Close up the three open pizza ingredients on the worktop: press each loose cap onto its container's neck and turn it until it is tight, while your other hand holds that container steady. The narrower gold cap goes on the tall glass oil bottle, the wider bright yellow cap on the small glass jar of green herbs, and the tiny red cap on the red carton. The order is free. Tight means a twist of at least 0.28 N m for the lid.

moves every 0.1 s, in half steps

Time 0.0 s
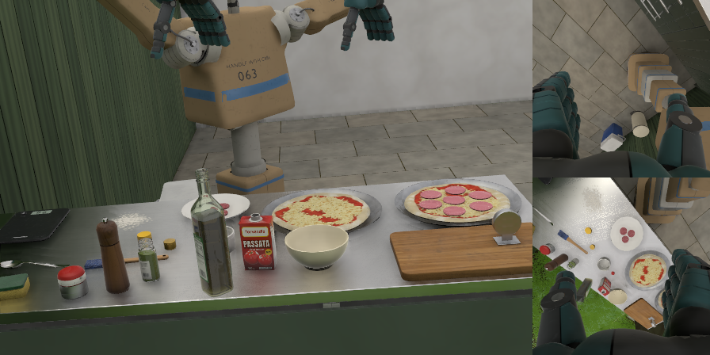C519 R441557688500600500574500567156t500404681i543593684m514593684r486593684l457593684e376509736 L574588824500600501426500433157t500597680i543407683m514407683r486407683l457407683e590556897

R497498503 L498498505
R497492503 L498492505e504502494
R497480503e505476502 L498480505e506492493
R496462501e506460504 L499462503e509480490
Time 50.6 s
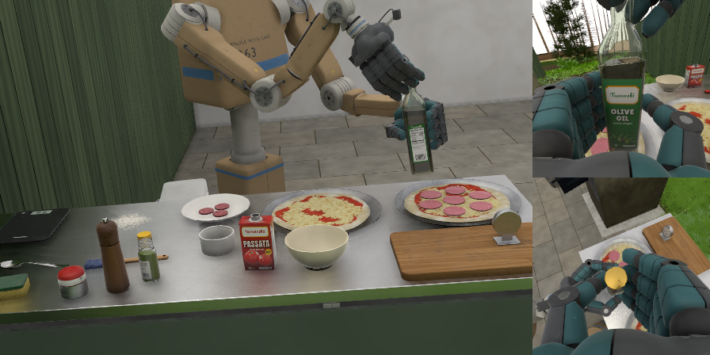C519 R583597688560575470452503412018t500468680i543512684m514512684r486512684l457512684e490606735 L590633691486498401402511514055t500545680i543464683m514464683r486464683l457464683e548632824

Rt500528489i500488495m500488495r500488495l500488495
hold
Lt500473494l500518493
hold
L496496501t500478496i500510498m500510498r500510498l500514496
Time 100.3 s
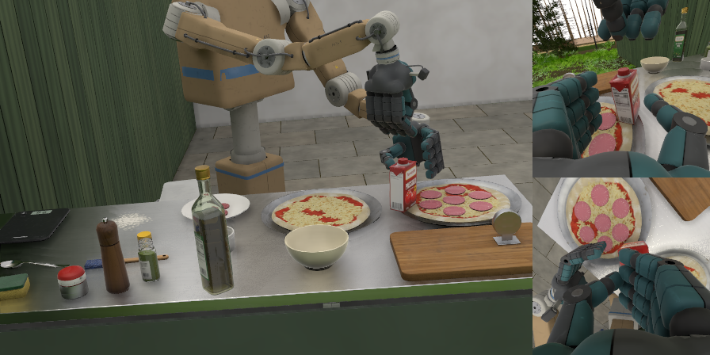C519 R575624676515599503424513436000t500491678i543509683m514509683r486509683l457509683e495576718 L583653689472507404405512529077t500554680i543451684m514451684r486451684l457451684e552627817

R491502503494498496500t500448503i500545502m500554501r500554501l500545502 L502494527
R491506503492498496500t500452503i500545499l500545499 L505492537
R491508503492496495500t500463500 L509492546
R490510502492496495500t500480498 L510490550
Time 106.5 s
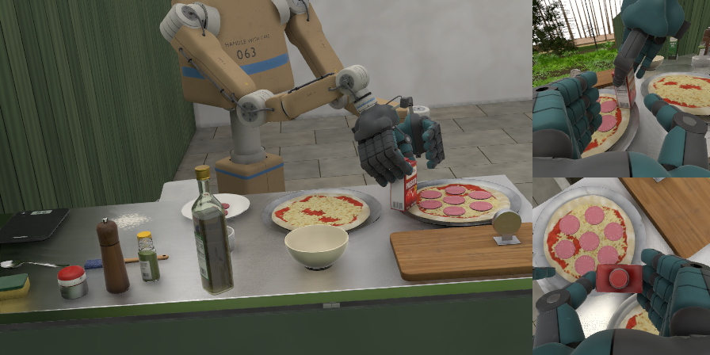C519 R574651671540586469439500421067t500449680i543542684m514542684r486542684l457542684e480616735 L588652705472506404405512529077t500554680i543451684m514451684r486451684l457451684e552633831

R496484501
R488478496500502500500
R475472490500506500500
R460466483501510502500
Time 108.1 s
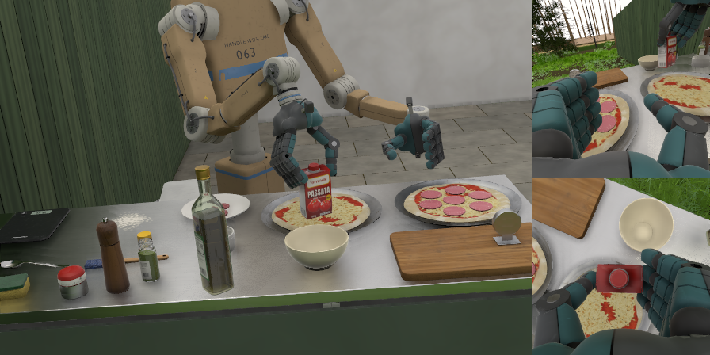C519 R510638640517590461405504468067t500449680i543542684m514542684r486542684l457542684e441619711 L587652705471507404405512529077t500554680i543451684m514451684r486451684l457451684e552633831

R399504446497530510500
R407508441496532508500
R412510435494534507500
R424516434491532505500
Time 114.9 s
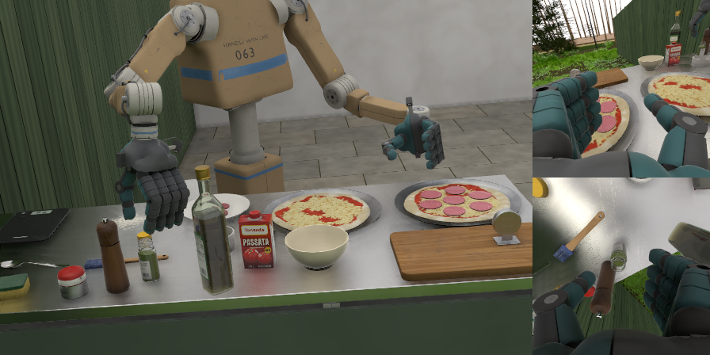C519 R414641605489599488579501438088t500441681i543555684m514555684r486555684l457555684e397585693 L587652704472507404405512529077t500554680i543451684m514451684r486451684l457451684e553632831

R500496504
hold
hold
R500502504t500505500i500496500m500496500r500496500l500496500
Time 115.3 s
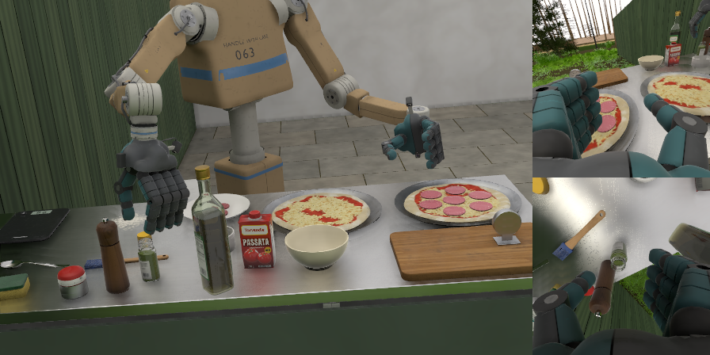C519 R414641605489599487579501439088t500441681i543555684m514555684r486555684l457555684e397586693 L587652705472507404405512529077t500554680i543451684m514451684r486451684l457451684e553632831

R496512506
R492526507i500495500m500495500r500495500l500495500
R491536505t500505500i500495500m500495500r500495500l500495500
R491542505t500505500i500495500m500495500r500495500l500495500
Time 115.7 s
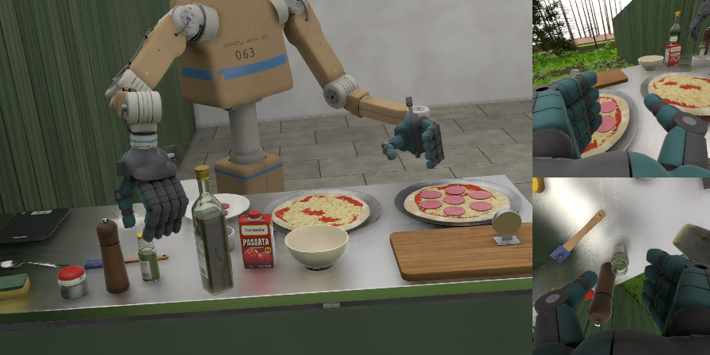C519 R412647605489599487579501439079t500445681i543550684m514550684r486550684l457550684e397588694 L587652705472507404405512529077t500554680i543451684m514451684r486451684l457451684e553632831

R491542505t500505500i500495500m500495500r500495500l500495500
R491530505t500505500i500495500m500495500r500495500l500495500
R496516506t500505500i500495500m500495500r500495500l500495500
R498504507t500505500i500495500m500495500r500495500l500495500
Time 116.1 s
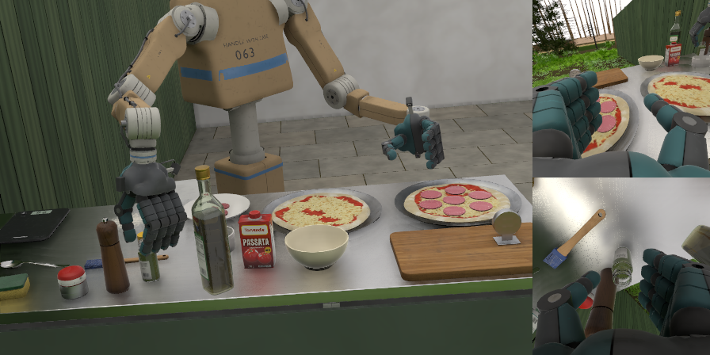C519 R411654605489599487579501439070t500449681i543545684m514545684r486545684l457545684e398591695 L587652705472507404405512529077t500554680i543451684m514451684r486451684l457451684e553632831

R500498506t500505500i500494500m500494500r500494500l500494500
Rt500505500i500494500m500494500r500494500l500494500
Rt500505499i500494499m500494499r500494499l500494499
Rt500505499i500494499m500494499r500494499l500494499
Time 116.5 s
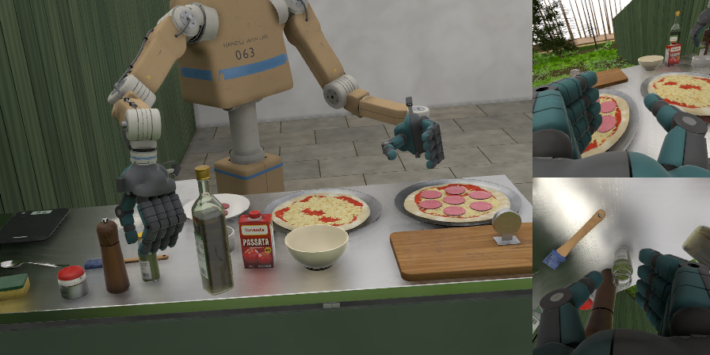C519 R411655605489599487579501439057t500455681i543538684m514538684r486538684l457538684e398591695 L587652705472507404405512529077t500554680i543451684m514451684r486451684l457451684e553632831

Rt500505500i500494500m500494500r500494500l500494500
Rt500505500i500495500m500495500r500495500l500495500
Rt500505500i500495500m500495500r500495500l500495500
Rt500505500i500495500m500495500r500495500l500495500
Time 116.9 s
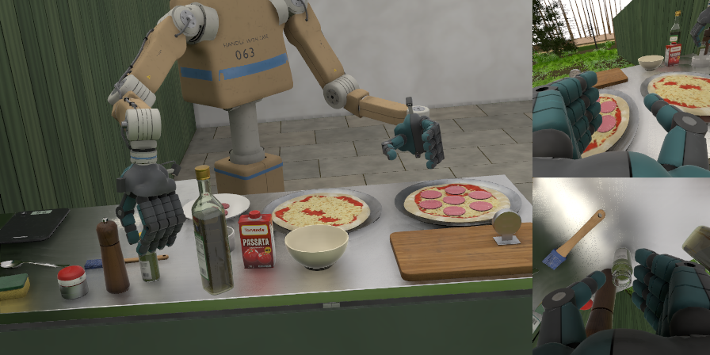C519 R411655605489599487579501439046t500460680i543532683m514532683r486532683l457532683e398591695 L587652705472507404405512529077t500554680i543451684m514451684r486451684l457451684e553632831

Rt500505500i500495500m500495500r500495500l500495500
Rt500505500i500495500m500495500r500495500l500495500
Rt500505500i500495500m500495500r500495500l500495500
Rt500505500i500495500m500495500r500495500l500495500
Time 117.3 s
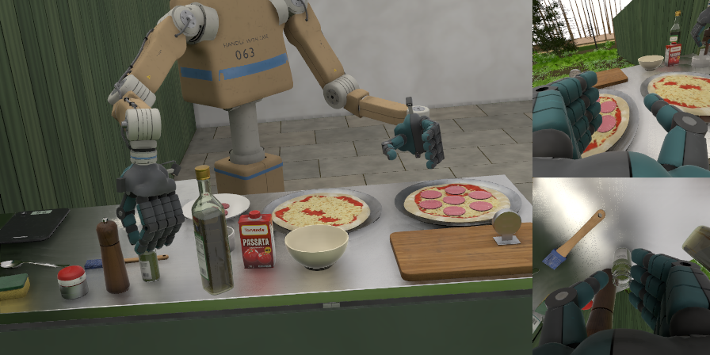C519 R411655605489599487579501439035t500465680i543526683m514526683r486526683l457526683e398591695 L587652705472507404405512529077t500554680i543451684m514451684r486451684l457451684e553632831

Rt500505500i500495500m500495500r500495500l500495500
Rt500505500i500495500m500495500r500495500l500495500
Rt500505500i500495500m500495500r500495500l500495500
Rt500499500i500495500m500495500r500501500l500495500
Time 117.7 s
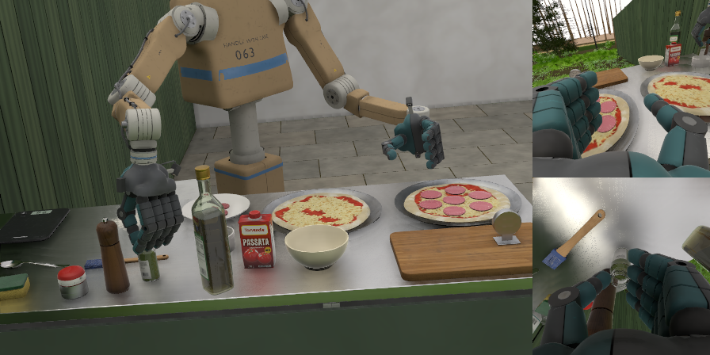C519 R411655605489599487579501439026t500469680i543520684m514520684r486520684l457520684e398591695 L587652705472507404405512529077t500554680i543451684m514451684r486451684l457451684e553632831

Rt500499500i500495500m500495500l500495500
Ri500494500m500494500r500502500l500494500
hold
Ri500494500m500494500l500494500
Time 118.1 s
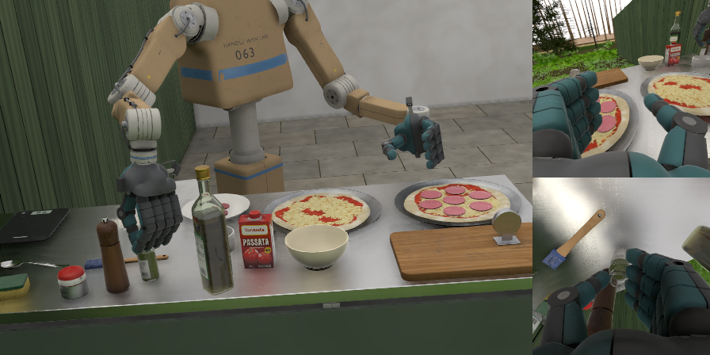C519 R411655605489599487579501439026t500466681i543518684m514518684r486518684l457518684e398591695 L587652705472507404405512529077t500554680i543451684m514451684r486451684l457451684e553632831

Ri500494499m500494499l500494499
Ri500493499m500493499l500493499
Rm500498499
Rt500501499
Ri500494499l500494499
hold
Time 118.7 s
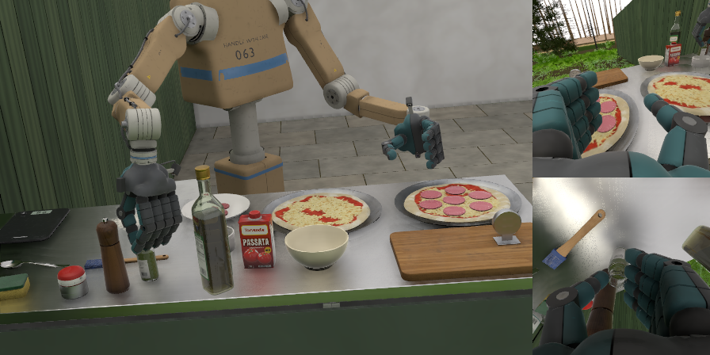C519 R411655605489599487579501439026t500465680i543516684m514516684r486516684l457516684e398591695 L587652705472507404405512529077t500554680i543451684m514451684r486451684l457451684e553632831

Rt500501500
hold
Rt500509498i500495498m500495498r500495498l500495498
Rt500520494i500491497m500491497r500491497l500491497
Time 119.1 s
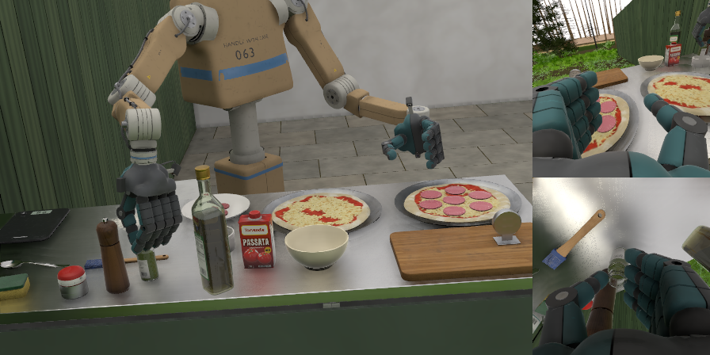C519 R411655605489599487579501439025t500465680i543516684m514516684r486516684l457516684e398591695 L587652705472507404405512529077t500554680i543451684m514451684r486451684l457451684e553632831

Rt500529489i500487495m500487495r500487495l500487495
hold
Rm500487495 Lt500498500i500501500m500501500r500501500l500501500
R500488506t500526491r500487495 L502494506501506502500t500497500
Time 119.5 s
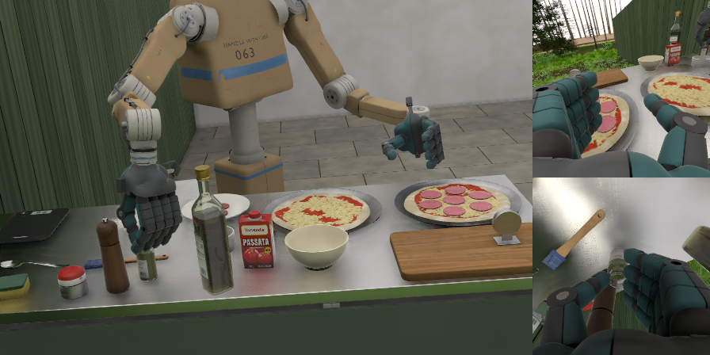C519 R411655605489599487579501439021t500468679i543515684m514515684r486515684l457515684e398591695 L587652705472507404405512529077t500554680i543451684m514451684r486451684l457451684e553632831

R503482507500498500500 L505490507503512503500t500498500
R512474510500494500500 L510484509504518505500t500497500i500502500m500502500r500502500l500502500
R524466519500492500500 L512484510507522506500t500492499i500504499m500504499r500504499l500504499
R538458528502486499500 L512484510507522506500t500499500i500501500m500501500r500501500l500501500
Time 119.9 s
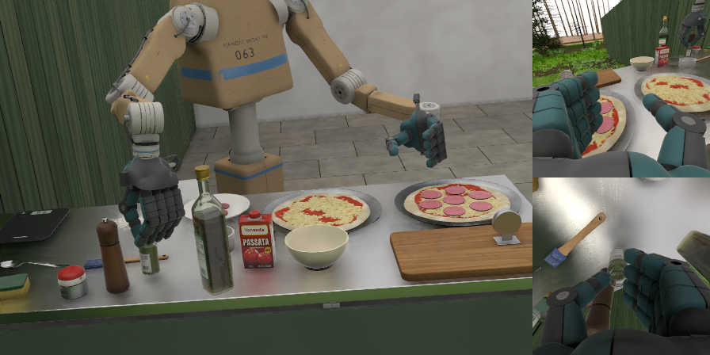C519 R414651606489599487581501442021t500468679i543515684m514515684r486515684l457515684e396590696 L589650706460508409409508541072t500550680i543453684m514453684r486453684l457453684e561626826

R552452536504480499500 L507486508505518507500
R567448543504474499500 L503490507503510503500
R579448552504470499500 Li500499500m500499500r500499500l500499500
R592452558505466496500
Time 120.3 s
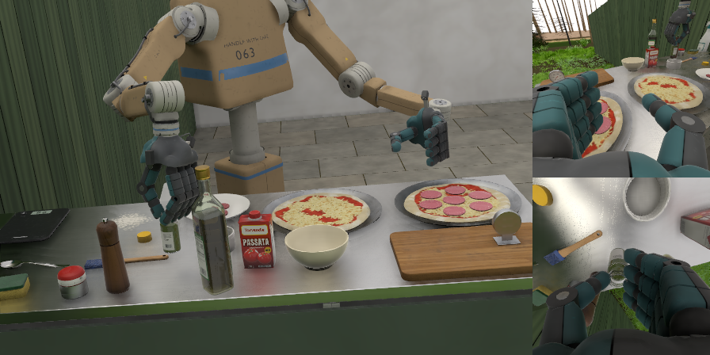C519 R429641615492599487591502459021t500468679i543515684m514515684r486515684l457515684e394591696 L590649706451509413413504549072t500550680i543453684m514453684r486453684l457453684e566621822

R599460559505464496500
R606468556502464495500
R611476552500466494500
R614484547499468492500
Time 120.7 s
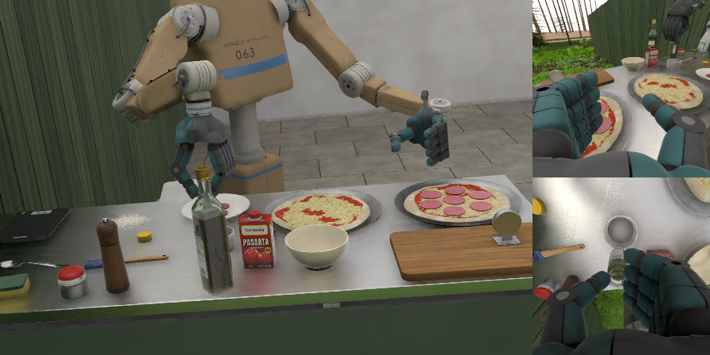C519 R451635626499599487599499484021t500468679i543515684m514515684r486515684l457515684e401596696 L590649706452510413413504549072t500550680i543452684m514452684r486452684l457452684e566621822

R617490544498470490500
R617494540497472491500
R618498537495476491500
R618502537495478491500
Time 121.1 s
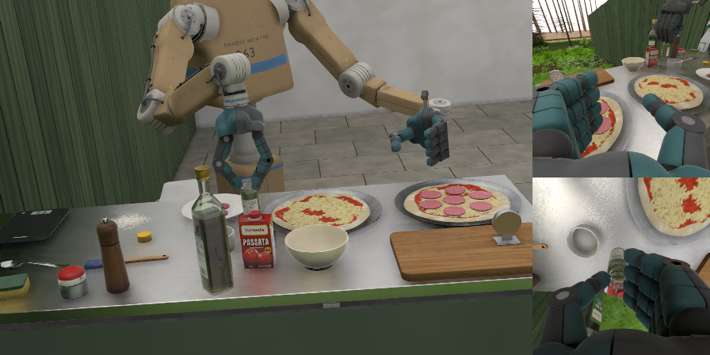C519 R474635633506599485600494503021t500468679i543515684m514515684r486515684l457515684e417604697 L590649706452510413413504549072t500550680i543452684m514452684r486452684l457452684e565621823

R618504537495480491500
R617506540495482493500
R614504543494482496500
R614502547494484496500
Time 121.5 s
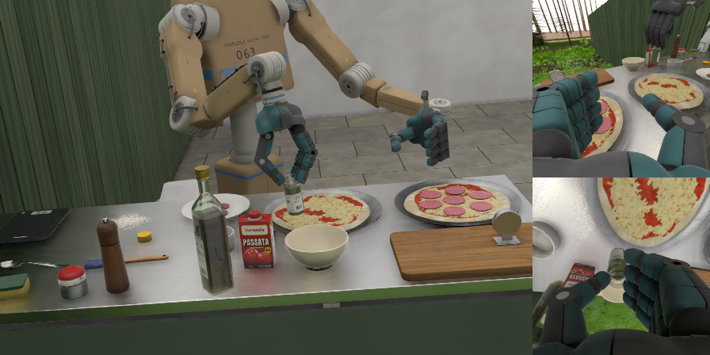C519 R500637641513598483598490518021t500468679i543515684m514515684r486515684l457515684e438610702 L590649706452510413413504549072t500550680i543452684m514452684r486452684l457452684e565622823

R613502552495486498500
R611500557496488500500
R608496560497488499500
R605492563500488500500
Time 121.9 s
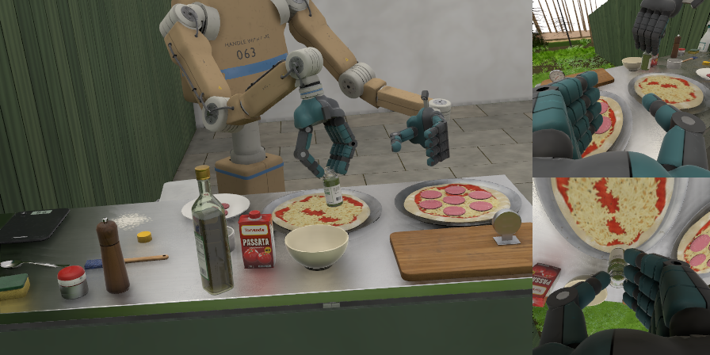C519 R528638653516597482595490530021t500468679i543515684m514515684r486515684l457515684e459612711 L590649706452510413413504549072t500550680i543452684m514452684r486452684l457452684e565622823

R604490566500490500500
R603486570501492502500
R601482571503492501500
R597478571504492500500
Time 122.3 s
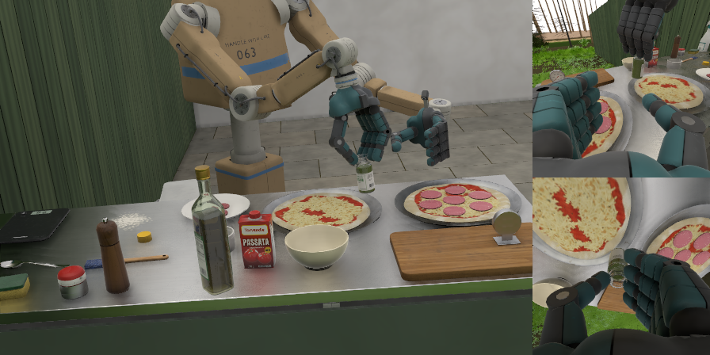C519 R551636668515598484593491536021t500468679i543515684m514515684r486515684l457515684e478607721 L590649707452509413413504549072t500550680i543452684m514452684r486452684l457452684e565622823

R593476572504492500500
R585474569504492500500
R575476564504494500500 L494494502
R558478553504496500500
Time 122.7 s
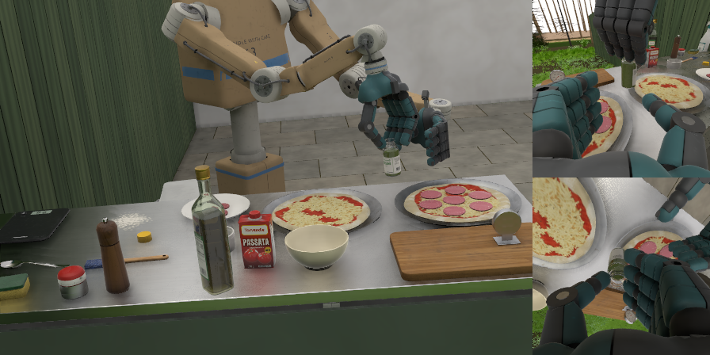C519 R571632682514598488591492541021t500468679i543515684m514515684r486515684l457515684e492596727 L590649707452509413413504549072t500550680i543452684m514452684r486452684l457452684e565622823

R544482543504496499500
R528484530
R516488520502498499500
R506492511
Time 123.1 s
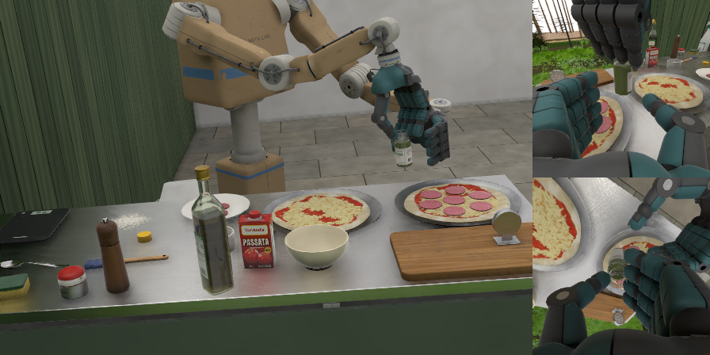C519 R580630689513599490590492542021t500468679i543515684m514515684r486515684l457515684e498589730 L590649707452509413413504549072t500550680i543452684m514452684r486452684l457452684e565622823

hold
R494496502
hold
Rm500486494r500486494 Lt500498500i500502500m500502500r500502500l500502500
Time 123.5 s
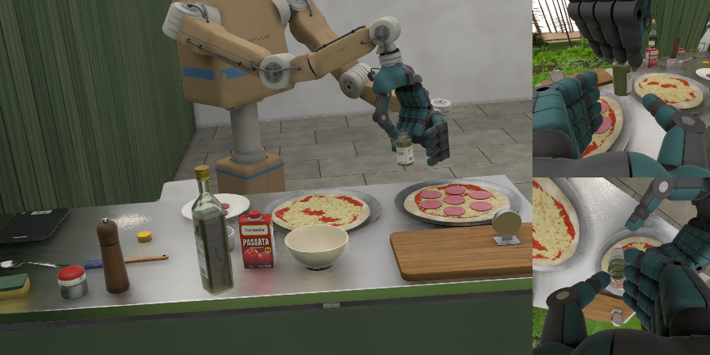C519 R580630690514599491590491542021t500468679i543515684m514515684r486515684l457515684e498589730 L590649707452509413413504549072t500550680i543452684m514452684r486452684l457452684e565622823

R494496502 L490496495498500501500t500495500i500505500m500505500r500505500l500505500
L484496485
L474498469499500503500t500495500i500505500m500505500r500505500l500505500
L467498457498500505500t500495500i500505500m500505500r500505500l500505500
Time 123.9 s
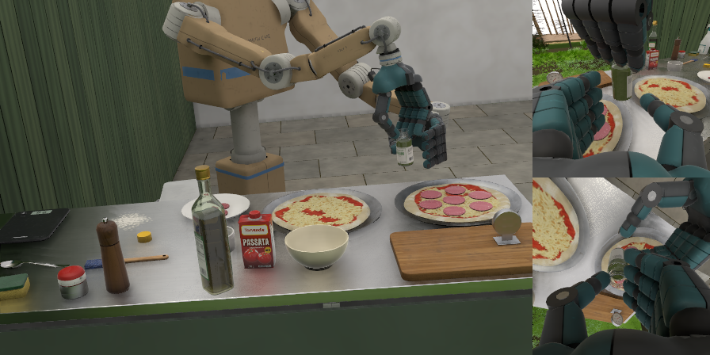C519 R580630690514599491590491542021t500468679i543515684m514515684r486515684l457515684e498589730 L587649702451507413413503549063t500546680i543457684m514457684r486457684l457457684e564621820

L463500452498502505500t500495500i500505500m500505500r500505500l500505500
L462500455499502503500t500495500i500505500m500505500r500505500l500505500
L468498467499500503500t500495500i500505500m500505500r500505500l500505500
L478496481t500495500i500506500m500506500r500506500l500506500
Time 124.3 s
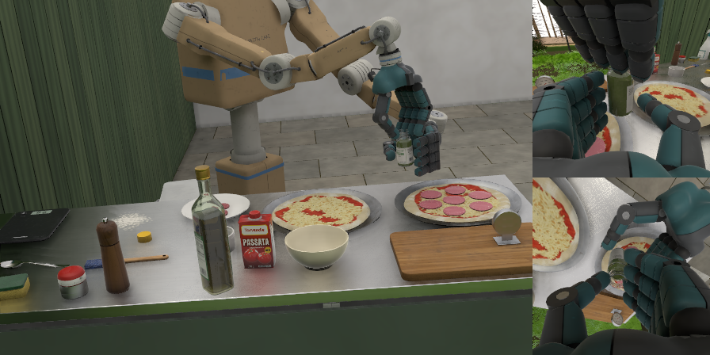C519 R580630690514599491590491542021t500468679i543515684m514515684r486515684l457515684e498589730 L581651692450504413413501550053t500541681i543463684m514463684r486463684l457463684e563616809

L487494494t500495500i500506500m500506500r500506500l500506500
Lt500495500i500506500m500506500r500506500l500506500
Lt500495500i500506500m500506500r500506500l500506500
Lt500494500i500506500m500506500r500506500l500506500
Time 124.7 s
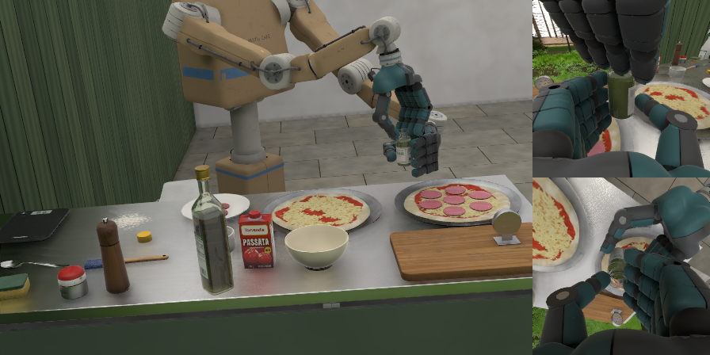C519 R580630690514599491590491542021t500468679i543515684m514515684r486515684l457515684e498589731 L580651691450504413413501550042t500537681i543470684m514470684r486470684l457470684e563615808

L491492505t500494500i500506500m500506500r500506500l500506500
Lt500499500i500500499m500501500r500501500l500506500
Li500499499l500506499
Ll500507499
hold
Ll500506499
hold
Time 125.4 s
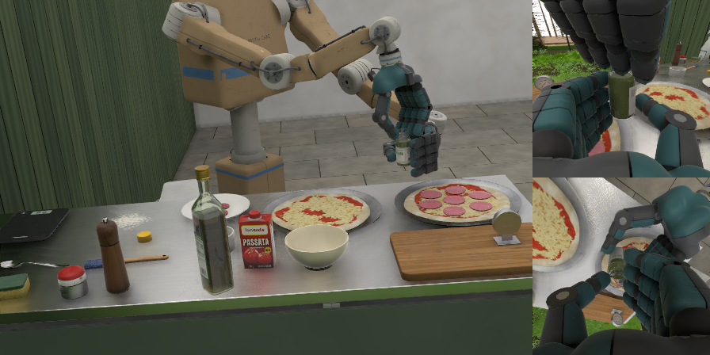C519 R580630690514599491590492542021t500468679i543515684m514515684r486515684l457515684e498589730 L580651691451504413413501550039t500536681i543472684m514472684r486472684l457472684e563615808

hold
Rt500525492
Lt500490497i500505498m500505498r500505498l500505498
Lt500479493i500510497m500510497r500510497l500509497
Lt500470489i500513496m500513496r500513496l500513496
Li500513496m500513496r500513496
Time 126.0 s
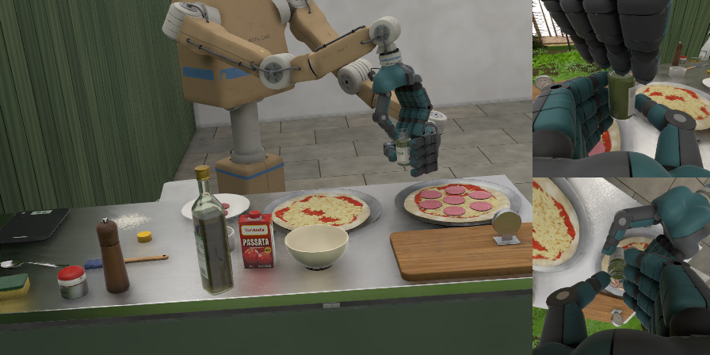C519 R580630690514599491590491542021t500467679i543515684m514515684r486515684l457515684e498589730 L580651691451504413413501549035t500533680i543473683m514473683r486473683l457473683e563615808

Lt500473490
Lt500479493i500511497m500511497r500511497l500510497
Lt500492498i500504499m500504499r500504499l500504499
Lt500501500i500499500m500499500r500499500l500499500
Lt500501500i500499500m500499500r500499500l500499500
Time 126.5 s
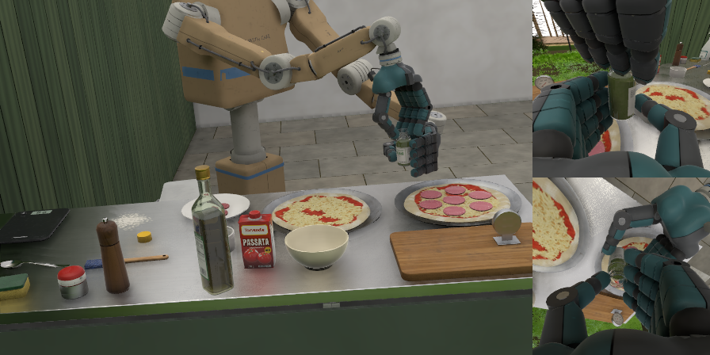C519 R580630690514599491590491542021t500467679i543515684m514515684r486515684l457515684e498589730 L580651691451504413413501549037t500534680i543472684m514472684r486472684l457472684e562615808

Lt500501500i500498500m500498500r500498500l500498500
Lt500502500i500498500m500498500r500498500l500498500
Lt500503500i500497500m500497500r500497500l500497500
L491490505500500500500l500498500
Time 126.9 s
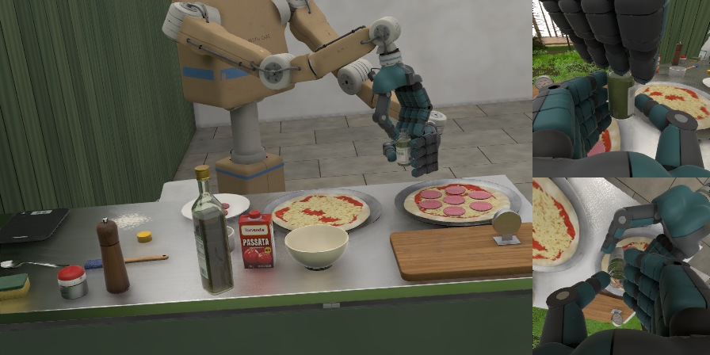C519 R580630690514599491590491542021t500467679i543515684m514515684r486515684l457515684e498589730 L580651691451504413413501549041t500536680i543469684m514469684r486469684l457469684e562615808

Lt500501500
Lt500499500
Lt500498500
L494492507
L497492510
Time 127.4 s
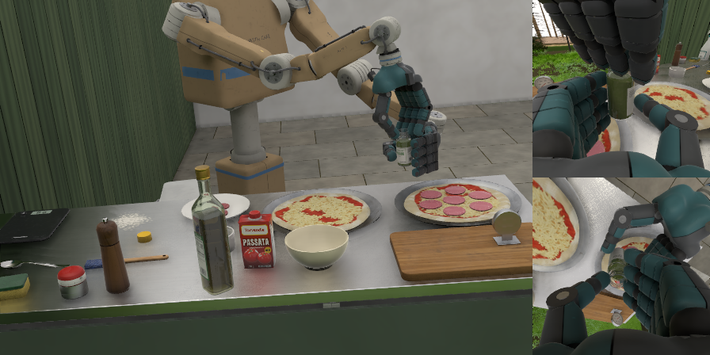C519 R580630690514599491590491542021t500467679i543515684m514515684r486515684l457515684e498589730 L580650691451504413413501550043t500536680i543468684m514468684r486468684l457468684e562616808

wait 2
Lt500501500i500498500m500498500r500498500l500498500
hold
L491492505t500499501i500503500m500503500r500503500l500503500
Rm500485493 L492492507t500496501i500506500m500506500r500506500l500506500
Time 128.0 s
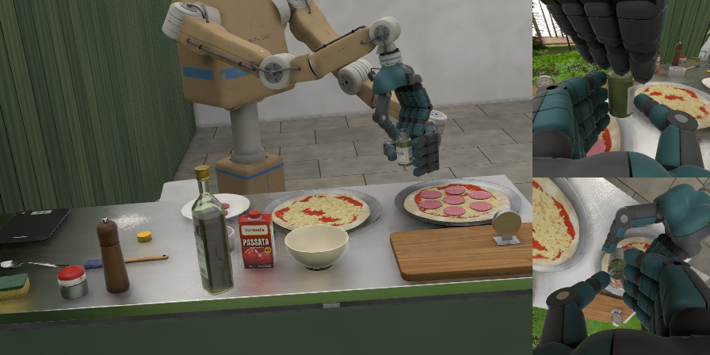C519 R580630690514599491590491542021t500467679i543515684m514515684r486515684l457515684e498589730 L581650692451504413413501549044t500536680i543467684m514467684r486467684l457467684e563616809

L495494508
L495492508t500499500i500501500m500501500r500501500l500506500
Lt500501500l500506500
hold
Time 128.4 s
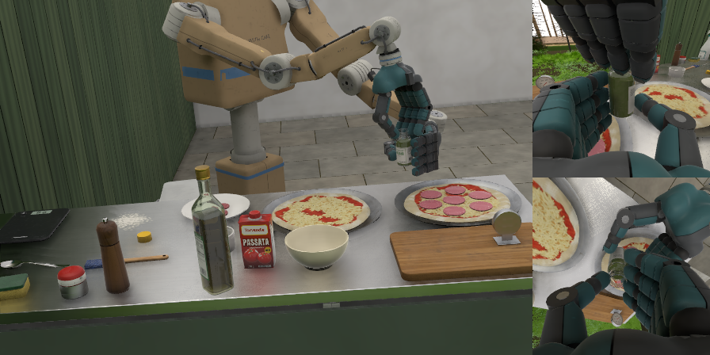C519 R580630690514599491590491542021t500467679i543515684m514515683r486515684l457515683e498589731 L581650693451504413413501549040t500536681i543470684m514470684r486470684l457470684e563616809

hold
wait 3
Lt500499499i500502499m500502499r500502499l500502499
Lt500489497i500506498m500506498r500506498l500506498
Lt500479493i500510497m500510497r500510497l500510497
